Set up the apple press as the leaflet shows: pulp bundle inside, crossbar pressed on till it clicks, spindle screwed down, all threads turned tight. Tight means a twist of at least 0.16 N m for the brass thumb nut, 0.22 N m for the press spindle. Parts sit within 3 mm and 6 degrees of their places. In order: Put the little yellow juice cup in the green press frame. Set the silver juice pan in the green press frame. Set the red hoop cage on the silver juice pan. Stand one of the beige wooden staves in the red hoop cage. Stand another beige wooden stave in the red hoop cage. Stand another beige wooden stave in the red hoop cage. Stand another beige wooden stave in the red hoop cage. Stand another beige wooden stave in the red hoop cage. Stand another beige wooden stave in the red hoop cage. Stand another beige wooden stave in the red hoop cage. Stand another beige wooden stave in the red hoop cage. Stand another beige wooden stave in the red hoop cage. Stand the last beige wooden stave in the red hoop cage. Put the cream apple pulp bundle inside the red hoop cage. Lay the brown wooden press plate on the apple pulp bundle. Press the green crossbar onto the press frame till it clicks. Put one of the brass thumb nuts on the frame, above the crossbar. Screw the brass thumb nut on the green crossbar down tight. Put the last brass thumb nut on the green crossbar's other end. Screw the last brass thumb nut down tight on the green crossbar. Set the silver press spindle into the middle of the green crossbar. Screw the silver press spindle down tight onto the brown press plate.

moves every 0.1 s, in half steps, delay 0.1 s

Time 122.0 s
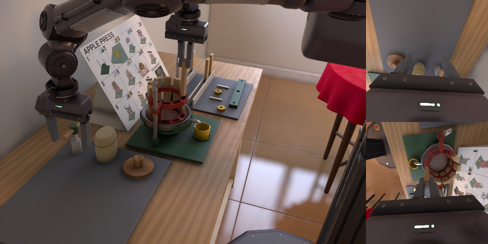C534 R507606483500600500405500530011e554505532 L439632420500600500403500524074e493526381

hold
R503498503
hold
hold
hold
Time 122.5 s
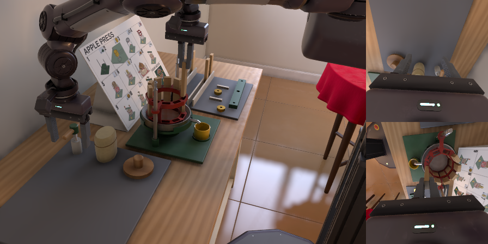C534 R507606483500600500405500530011e554506532 L439632419500600500403500524074e493526381

R503500503
R504500504
hold
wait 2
R503504500
R503510500
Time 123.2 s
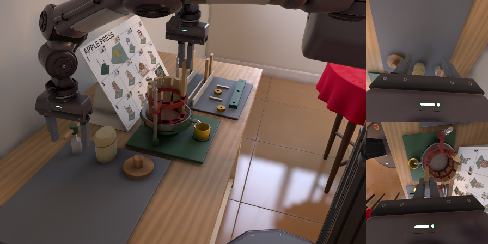C534 R508606483500600500405500530011e554506532 L439632419500600500403500524074e493526381

R503520500
R503534500
R503554500
R503568500
R503566503499500501500e486536488
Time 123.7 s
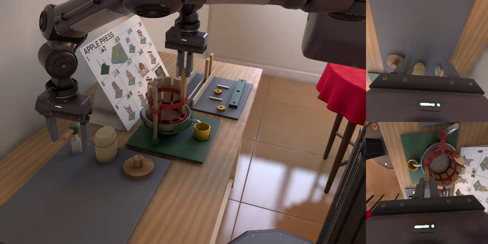C534 R508615483500600500405500530011e552511531 L439632419500600500403500524074e493526381

R504554502
R503536500
R504520502500500500500
R504508502
hold
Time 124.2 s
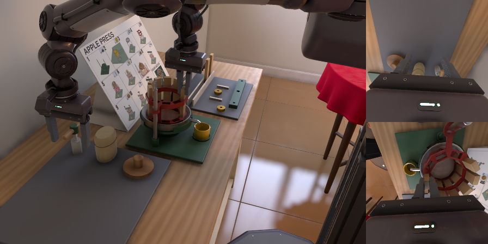C534 R508628483500600500405500530011e550518529 L439632419500600500403500524074e493526381

R503500500
hold
R503500500500500500513
hold
hold
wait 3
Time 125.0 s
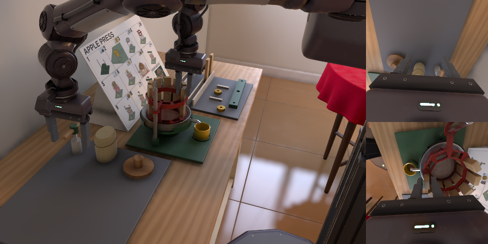C534 R508629483500600500405500530024e550519529 L439632419500600500403500524074e493526381

hold
R501490501
R501480501
R504460504
R508446514
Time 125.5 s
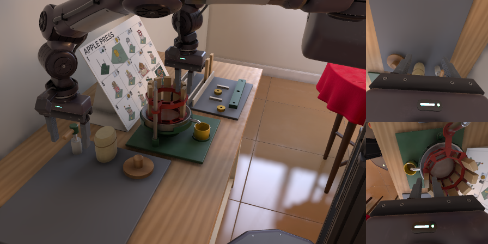C534 R508626483500600500405500530024e550517530 L439632419500600500403500524074e493526381

R516454546
R523470577e544474550
R527484596500502500500e551478551
R528494600
R529500599
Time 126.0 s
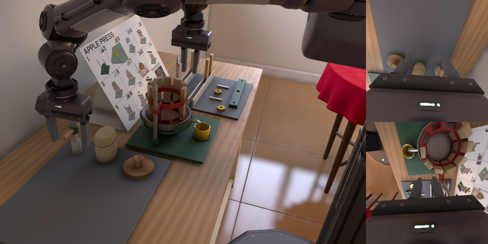C534 R512617501500600500405500531024e560510540 L439632420500600500403500524074e493526381

R528504597500502500500
R528506597
R528508597e555518539
R528512597e550524533
R528514597500502500500e549530528
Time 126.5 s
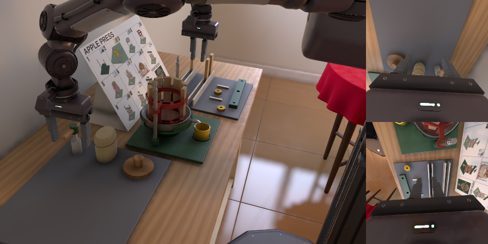C534 R520619528500600500405500531024e577511554 L439632420500600500403500524074e493526381

R529514596
R528516594e542522518
R527518593e531526512
R527522593500502500500
R525526589
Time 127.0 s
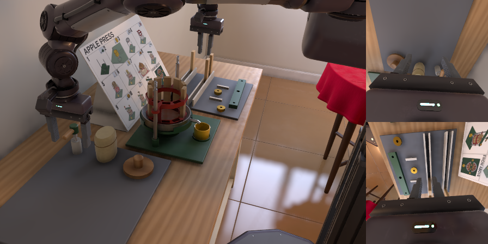C534 R527624555500600499405500532024e592518560 L439632420500600500403500524074e493527381

R523530580503502500500
R518532560e499530501
R511532539e492526497
R508526517e487518498
R503514503e489512497
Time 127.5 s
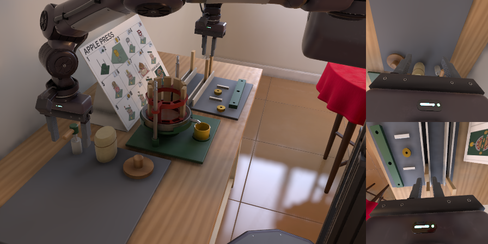C534 R532633573500600500406500534024e595523561 L439632420500600500403500524074e493526381

Re489506500
R500498497
hold
hold
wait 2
R500498497
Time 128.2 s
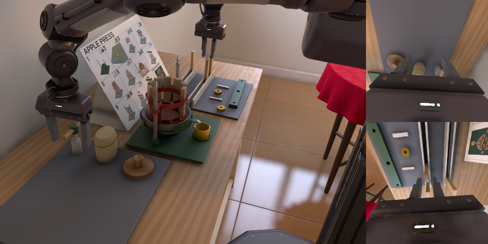C534 R532634573500600500406500534024e594524561 L439632420500600500403500524074e493526381

R500498494
hold
hold
hold
R501504499
R501512499
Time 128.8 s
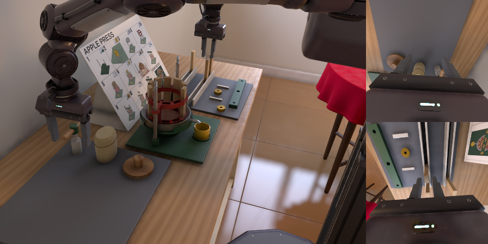C534 R531634572500600500406500534024e594525561 L439632420500600500403500524074e493527381

R503524497
R504530496
R503524497
R504514499
R503504497
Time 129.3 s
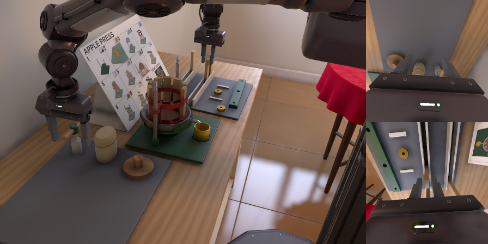C534 R532641572500600500406500534024e592528561 L439632420500600500403500524074e493527381

hold
R503498497500500500485
R501498499
hold
hold
hold
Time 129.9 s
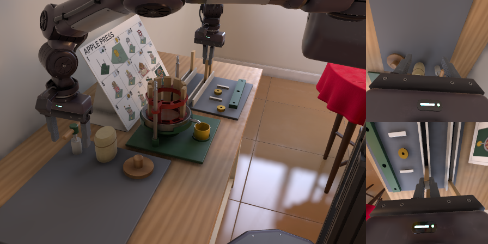C534 R532641572500600500406500534012e592528560 L439632420500600500403500524074e493526381

hold
R503498497500500500497
R503490497
R501478499
R501456499
R502436493
R499422476500492500500
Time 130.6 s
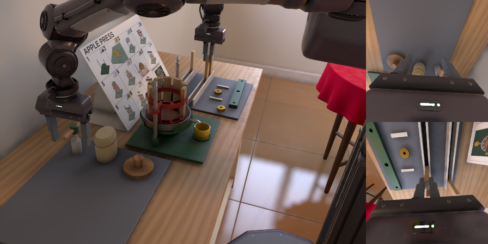C534 R532637572500600500406500534011e594526561 L439632420500600500403500524074e493527381

R496416455500484500500e510460502
R491424435500478500500
R487436419500474500500
R484446410499470499500
R482452407499468499500
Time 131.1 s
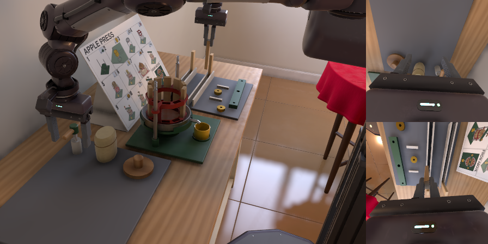C534 R530616559500600500402500518011e598517562 L439632420500600500403500524074e493526381

R476456404500468500500
R473460404500466500500e445476480
R472464406500466500500e443474477
R469468406500466500500e433478470
R463470405499464499500e428466461
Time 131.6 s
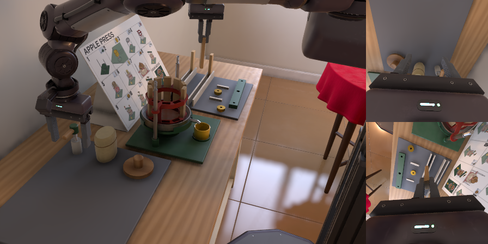C534 R522605533500600500401500486011e588511558 L439632420500600500403500524074e493526381

R459472407499464499500e426464454
R456476409500466500500e429474451
R455478411499466501500e430482445
R452480411499464501500
R449482413500464500500
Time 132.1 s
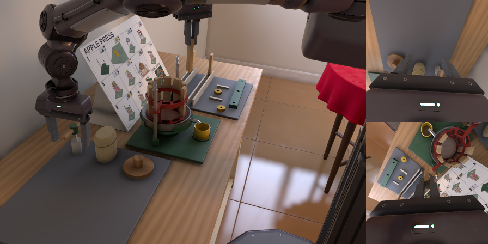C534 R510598507501600500411500454011e569503546 L439632420500600500403500524074e493526381

R446488416500466500500
R442490417499466501500
R440496422499466501500
R443506427500468500500
R458526446500476500500
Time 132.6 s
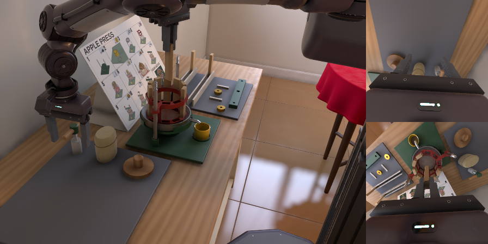C534 R494595484501600500432500427011e551502525 L439632419500600500403500524074e493526381

R477542470500486503500
R492542491500494503500
R501534501e491518487
R503522503
R503510500
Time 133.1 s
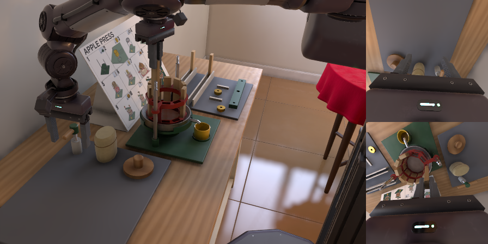C534 R486605476501600500442501419011e544507515 L439632420500600500403500524074e493526381

R503504500
hold
hold
hold
hold
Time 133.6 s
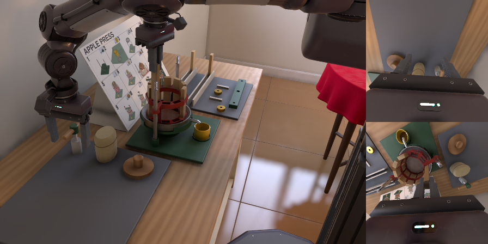C534 R486606476500600500442500419011e544508515 L439632419500600500403500524074e493526380

R504498502
R506498503
R507498504
hold
hold
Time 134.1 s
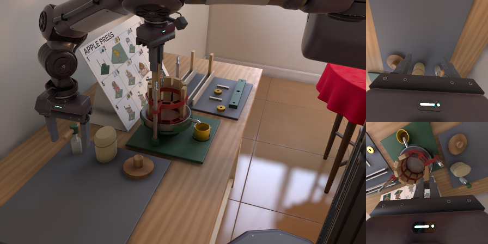C534 R487606476500600500442500419011e544508515 L439632419500600500403500524074e493526380

hold
R504504502
R504512502499498499500
R504522502
R503532500
R504552502
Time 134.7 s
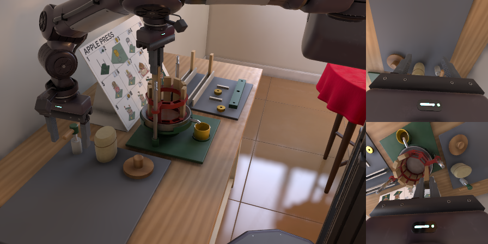C534 R487609476501600500443500418011e544510515 L439632419500600500403500524074e493526381

R504568502
R504566502
R503554500
R504538502
R504522502
